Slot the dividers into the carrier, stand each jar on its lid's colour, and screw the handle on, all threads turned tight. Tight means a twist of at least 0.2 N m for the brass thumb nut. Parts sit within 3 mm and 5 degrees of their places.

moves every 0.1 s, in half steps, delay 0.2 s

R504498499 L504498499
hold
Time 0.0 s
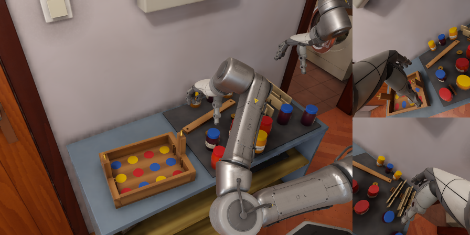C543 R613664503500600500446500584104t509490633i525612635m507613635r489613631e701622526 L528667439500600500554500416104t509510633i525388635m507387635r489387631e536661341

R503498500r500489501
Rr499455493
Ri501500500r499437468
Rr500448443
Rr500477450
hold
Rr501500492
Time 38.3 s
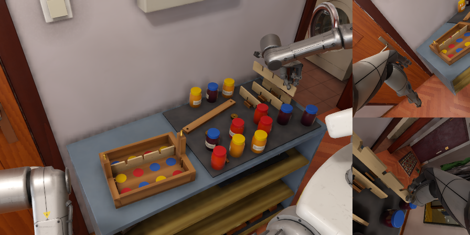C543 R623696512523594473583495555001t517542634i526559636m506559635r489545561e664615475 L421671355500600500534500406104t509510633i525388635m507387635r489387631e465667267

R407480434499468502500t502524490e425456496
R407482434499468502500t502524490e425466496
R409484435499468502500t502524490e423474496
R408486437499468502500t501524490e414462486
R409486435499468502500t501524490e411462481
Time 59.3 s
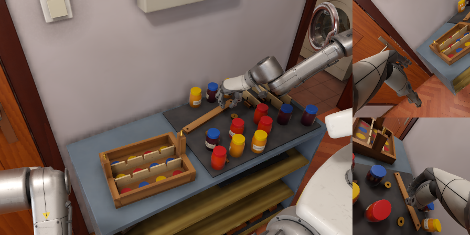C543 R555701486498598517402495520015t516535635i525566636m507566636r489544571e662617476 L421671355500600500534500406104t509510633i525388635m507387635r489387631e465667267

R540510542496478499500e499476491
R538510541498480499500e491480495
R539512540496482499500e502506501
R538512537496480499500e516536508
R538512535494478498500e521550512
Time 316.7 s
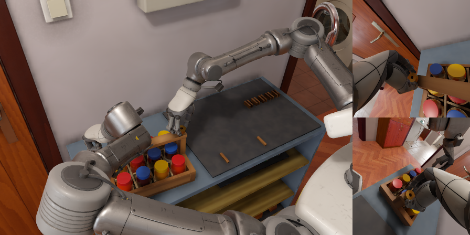C543 R508693444501600500424501435024t515530634i526570635m507571634r489544564e608619476 L444693415499600499586500448023t515470634i526430636m506431635r489457565e460614317

R502498501499554502500t500512497e481416446 L504498499503556499500t500488497r500499498
R504498499500550500500t500512497r500501499 L504498499501550498500t500488497
R503498499500548500500t500512497r499501499 L504498499499548497500t500488497m500507497r500499499e506486500
R502498501499548502500t500512497 L504498499500548500500t500488497r500498499
R502498501499548502500t500512497 L505498498500548500500t500488497
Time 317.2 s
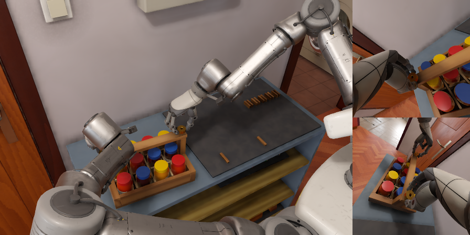C543 R508693444501600500403501477024t515530634i526570635m507570634r489545561e607598465 L444693415499600500549500413023t515470634i526430636m506431636r489455561e460614308

R502498501501556503500t500512497 L503498497500554500500t500488497
R503498499501562503500t500512497 L503498499498562499500t499488497e483540511
R500498500500566500500t500512497e462500486 L504498499499566497500t499488497e473572509
R500498500500578500500t500511497 L503498497499580497500t499488497e468592523
R500498500500596500500t500512497 L503498497499598497500t499488497
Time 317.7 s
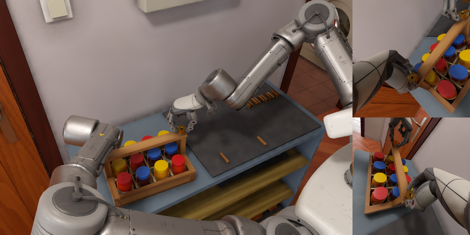C543 R508693444500600500405500531024t515530634i526570635m507571635r488546560e607605469 L444693416499600500497500400023t515470634i526430636m506431635r489453560e460615308

R502498501500606500500t500512497e410478436 L505498498499608497500t499488497
R502498501501608498500t500513497 L505498498499612497500t499488497
R502498501503610499500t500513497i499496499 L505498498498612499500t499488497
R502498501503610499500t500514497m500499500e412504430 L505498498498612499500t499488497i499511497e517530629
R503498499501610498500t500513497 L505498498497612501500t499488497e531512632
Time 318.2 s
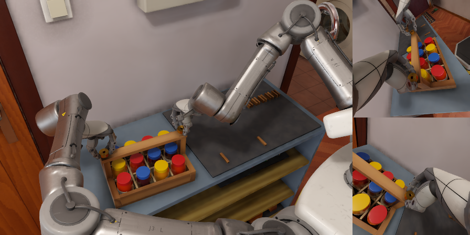C543 R508693444499600499462501593024t515529634i526569635m507570634r488546560e589601457 L444693416499600500420500440023t515470634i526430636m506430635r489453560e454634323

R503498499501608498500t500514497 L503498497497610501500t499487496
R503498499501578498500t500514496 L503496497497578501500t499487496i499509497m500506498
R501498498501534498500t500514496 L503496497497534501500t499486496
Rt499514496m500498499 Lt499486496m500505498
Rt499512497m500497499 Lt499486496i498508498
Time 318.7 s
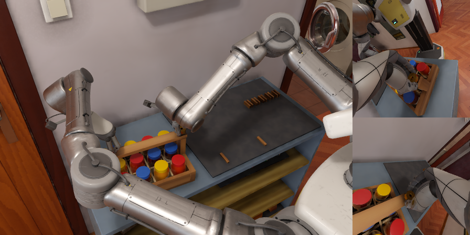C543 R508693444499600500551500586025t515529634i526569635m507570635r488546560e572604443 L444693416501600501404501529023t515471634i526432636m506432635r489453560e460639350

R503498499500500500500t499512497 L504498499500500500500t499486496
Rt499512497 Lt499485496
Rt499512497 Lt498486497
Rt499512497 Lt498486497
Rt499512497 Lt498486497
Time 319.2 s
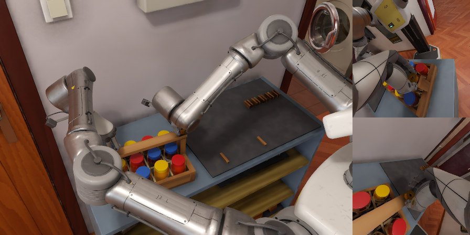C543 R508693443500600502554499584024t515530634i526570635m507571635r488546560e571604442 L444694416501600501406501533023t515471634i526432636m506432635r489453560e461639351

R504498499500500500500t499513497i499493499m500496499 Lt498485496
Rt499513497 Lt498485496
Rt499513497 Lt498485496
Rt499513497i499494498 Lt498486497
R502498501t499508498i499496499m500498499 Lt499491498i499505499m500503499
R502498501497498501500t500501500i500499500m500499500 L503498497499496502500t500499500i500501500m500501500
R502500501496494501500t500499500i500501500m500501500 L501498496499492502500t500501500i500499500m500499500
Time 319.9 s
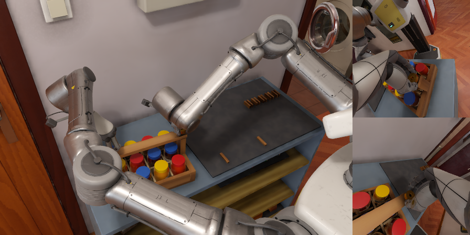C543 R508693443500600502554499584024t515529634i526569636m507570635r488546560e571604442 L444693416501600501406501533023t515471634i526432636m507432635r489453560e461639351

R502500501498490499500i500501500 L501498496497488501500
R500500500500478500500i500501500m500502500 L501498498498480499500i500499500m500499500
R501498498500458500500t500500499i500502500 L501498498500460500500t500501500i500499500m500499500
R503498499500436500500t499497500i500504500m500504500 L503498499502434501500t499504500i500496500m500496500
R504498499500412500500t499494500i500507500m500505500r500498504 L505496498502410501500t499506500i499490499m500492500r500502504e476486415
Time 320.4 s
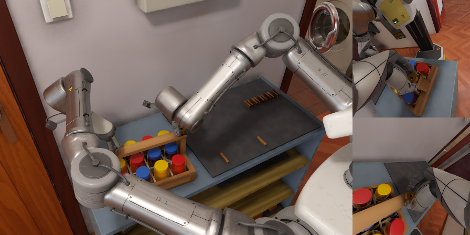C543 R507693444500600500543500590028t515527634i526571636m506572635r488546560e572604443 L444694416500600499402500520027t515473634i526430636m507429635r489453560e460639350

R504498499499398502500t499496500r501497507 L504496499502394501500t499503500m500492500r500501505
R506498500499392502500t500499500r501497507e578502566 L504496499502390501500i500496500m500496500r500501506e485472388
R506500500500390500500r501499506 L503496499503388499500t500499500r500501506
R504498499498390499500r500500504e586522569 L503496499503388499500i500502500m500501500r500501505
R504500501497398501500r500501503 L503498499502394501500r500502504
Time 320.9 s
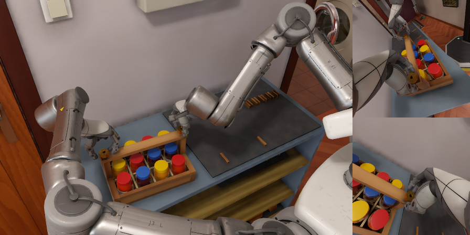C543 R507693444501600501458499591038t514523634i526578636m507577635r489543567e587601455 L444694415499600499423498437040t514477635i526421636m507421635r489455566e455634326

R504498501497410503500e568524548 L504496499504408501500e518444449
R504498501497420501500r500500501 L504496499504418501500
R502498501497426501500 L505496498504424501500
R502500501497428501500e522492504 L506498500502426501500e510474495
R503500499497428501500e499458474 L506498500502428501500
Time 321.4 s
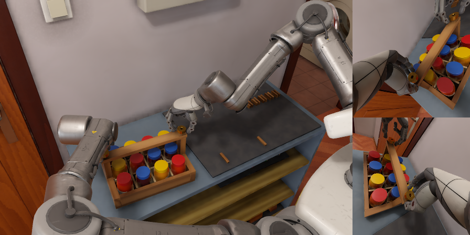C543 R508693443501600501404501527038t514524634i526578636m507577635r489544571e606605469 L444693415500600498500498400039t514477634i526422636m507422635r489457571e458621307

R504498501498436499500 L504498499502436501500
R499494502499452502500e466444447 L503498499504450501500
R497492501501464504500 L502498501502460501500
R501498498501468503500 L504498501500466500500e500496523
R507502505501466498500 L507498505499466502500
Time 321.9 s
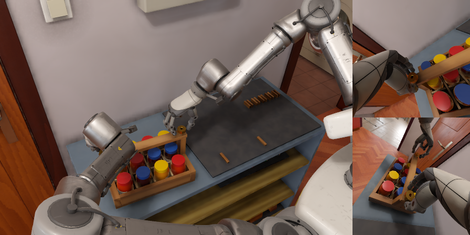C543 R507693443500600500404500472038t514524634i526578636m506577635r489543571e605594461 L444693415500600500554500416039t514477634i526422636m507422635r489457571e459618307

R506500502501466498500 L505496504499466502500
R503498497500464500500 L503498499500464500500
R501496496500444500500e487592536 L501500496500442500500
R503498499500416500500e465608528 L503500497498416499500
R503500503498398499500 L503498503498398499500e512484602
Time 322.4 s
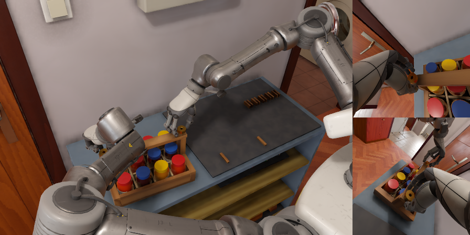C543 R508693444500600501416500446038t514524634i526578636m506577635r489543571e609612473 L444693416500600500576500436039t514477634i526422636m507422635r489457571e459618312

R503502503499392497500 L503498503497390501500
R503500499501392498500e400560466 L502496501497390501500e524492615
R502500494501392498500 L503496497497390501500
R501498496503390499500e393520436 L505496498497388501500
R501500498503392499500e399506427 L506498500498390499500e537504605
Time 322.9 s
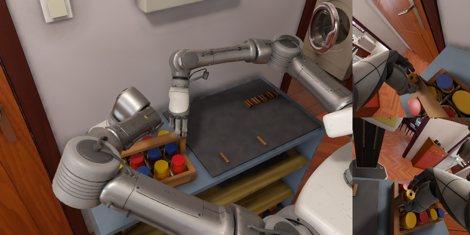C543 R508693444499600500490500401038t514524634i526578636m507577635r489543571e593634474 L444694416501600501598499521038t514477634i526422636m507422635r489457571e462615335

R501498498503422497500 L506498500498422499500e536492577
R503498499503466497500 L506494500498466499500
hold
hold
hold
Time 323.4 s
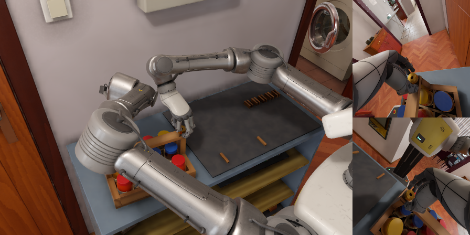C543 R507693444500600499561499420038t514524634i526578636m506577635r489543571e575637462 L444694415500600501556499583038t514477634i526422636m507422635r489457571e469614353

Re494516498
R503500499e493536502
Re497552503
Re496550501
Rt500503500i499495499m500497500e492536497 Lt501496500i500504500m500503500
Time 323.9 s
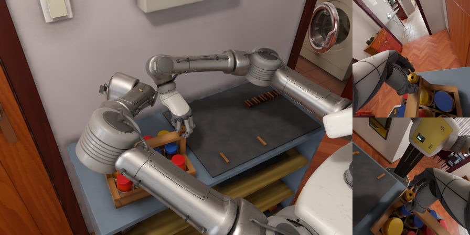C543 R507693444500600500561500421038t514524634i526578636m506577635r489543571e575640462 L444693415500600500556500583038t514477634i526422636m507422635r489457571e469614353

R503498499500502500500t501506500i499492499m500494500 L503498499499502502500t501493500i500507500m500507500
R503498499502506501500t501509500i500489500m500491500 L503496497499506502500t502490500i500510500m500510500
R505498498500510500500t502510500i500490500m500490500 L503496497500510500500t502490500i500506500m500511500
R504498499500524500500t500500499i500500499m500500499 L501498498500522500500t500501500i500501500m500505500
R502500501500544500500t500506497i499500498m500500498r500500498e529496521 L503498499500544500500t501495498i500503499m500501499
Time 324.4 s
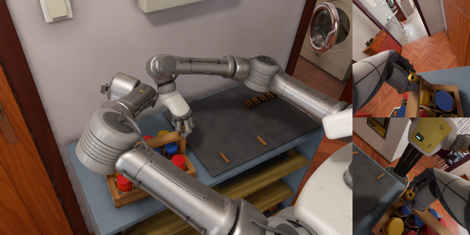C543 R507693444500600500559500419027t515529634i526572636m506572635r489543571e575647463 L444693415500600500557500582027t515472635i526429636m507428636r489457571e469614353

R502500501500568500500t501511496i499498498m500498497r500500497 L503498499500568500500t501489497i499506498m500502498r500500499
R504498501499590502500t501511497i499496499m500496498r500500497 L503498499502590501500t502484496i499508498m500504498r500500497e477492434
R504496499499604502500t500510498i499495499m500495499r500500497 L503496499502606501500t502483496i499508498m500506498
R504496499499608502500t500509498r500500497 L504496499502610501500t502484496r500500497e473504405
R503496499499610502500t500510498i499494499r500500497 L503498499501612498500t501485496r500500497
